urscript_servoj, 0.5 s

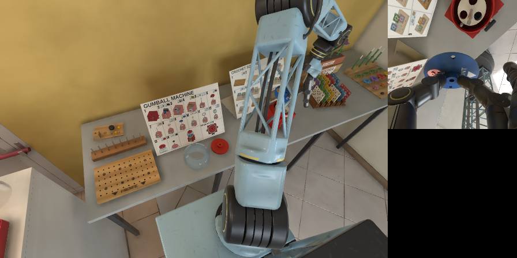R joints 29 44 -41 87 35 81 69, 484 -511 305, -1 35 -94, -84 -52 -18, 17, tips 0 -22 176, 30 95 176, 0 18 178, -30 103 173. Torso joints 627. Base. Camera 9 175 921, 56 -23 -80, -38 -93 0
servoj([0.4975, 0.7630, -0.7162, 1.5196, 0.6122, 1.4141, 1.1959])
rq_move(226)
set_thumb([0.000, -0.022, 0.176])
set_index([0.030, 0.095, 0.176])
set_middle([0.000, 0.018, 0.178])
set_ring([-0.030, 0.103, 0.173])
set_torso([0.627])
set_base([0.000, 0.000, 0.0000])

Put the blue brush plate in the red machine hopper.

servoj([0.5482, 0.9251, -0.7977, 1.2848, 0.7187, 1.6354, 1.7176])
rq_move(251)
set_thumb([0.000, -0.017, 0.174])
set_middle([0.000, 0.009, 0.175])
set_ring([-0.030, 0.108, 0.170])
set_base([0.000, 0.000, -0.0002])
